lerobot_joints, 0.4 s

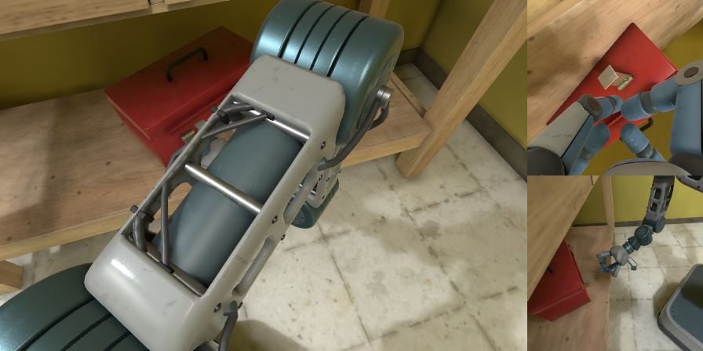R joints -16 23 70 117 -61 -18 -88, 580 289 359, 34 79 -50, 20 46 87, 2, tips 0 0 157, 21 0 124, 0 21 125, -21 0 124. Torso joints 173. Camera 281 -37 893, 47 28 -84, 47 -88 -3
{"j1.pos": -16.3, "j2.pos": 22.8, "j3.pos": 70.0, "j4.pos": 116.8, "j5.pos": -60.5, "j6.pos": -18.0, "j7.pos": -87.6, "grip.pos": 1, "thumb_x.pos": 0.0, "thumb_y.pos": 0.5, "thumb_z.pos": 157.3, "index_x.pos": 21.1, "index_y.pos": 0.0, "index_z.pos": 124.4, "middle_x.pos": 0.0, "middle_y.pos": 21.2, "middle_z.pos": 124.8, "ring_x.pos": -21.1, "ring_y.pos": 0.0, "ring_z.pos": 124.4, "t1.pos": 173.4}

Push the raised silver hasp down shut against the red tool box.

{"j1.pos": -18.0, "j2.pos": 21.5, "j3.pos": 79.5, "j4.pos": 104.7, "j5.pos": -59.6, "j6.pos": -19.3, "j7.pos": -83.7, "grip.pos": 1, "thumb_x.pos": 0.0, "thumb_y.pos": 0.0, "thumb_z.pos": 157.3, "index_x.pos": 21.3, "index_y.pos": 0.0, "index_z.pos": 125.0, "middle_x.pos": 0.0, "middle_y.pos": 21.7, "middle_z.pos": 125.5, "ring_x.pos": -21.3, "ring_y.pos": 0.0, "ring_z.pos": 125.0, "t1.pos": 173.4}
